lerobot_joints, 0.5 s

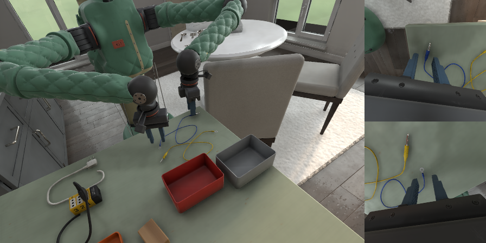R joints 102 40 -109 94 -81 80 -96, 838 -222 831, -2 1 -100, -52 -85 0, 31. L joints 95 28 -99 98 95 -79 140, 782 -23 831, -1 -4 -100, 94 -33 0, 32. Torso joints 512. Camera 1326 -372 1309, -68 37 -64, 56 82 -13
{"right_j1.pos": 102.4, "right_j2.pos": 39.5, "right_j3.pos": -108.8, "right_j4.pos": 94.4, "right_j5.pos": -81.4, "right_j6.pos": 79.8, "right_j7.pos": -95.9, "right_grip.pos": 28, "left_j1.pos": 95.2, "left_j2.pos": 28.2, "left_j3.pos": -98.8, "left_j4.pos": 98.0, "left_j5.pos": 95.2, "left_j6.pos": -79.5, "left_j7.pos": 139.6, "left_grip.pos": 29, "t1.pos": 512.3}

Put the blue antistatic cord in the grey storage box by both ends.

{"right_j1.pos": 101.5, "right_j2.pos": 39.0, "right_j3.pos": -108.9, "right_j4.pos": 93.6, "right_j5.pos": -81.8, "right_j6.pos": 79.1, "right_j7.pos": -95.5, "right_grip.pos": 28, "left_j1.pos": 94.6, "left_j2.pos": 28.1, "left_j3.pos": -99.1, "left_j4.pos": 97.2, "left_j5.pos": 94.8, "left_j6.pos": -79.5, "left_j7.pos": 139.1, "left_grip.pos": 29, "t1.pos": 512.4}
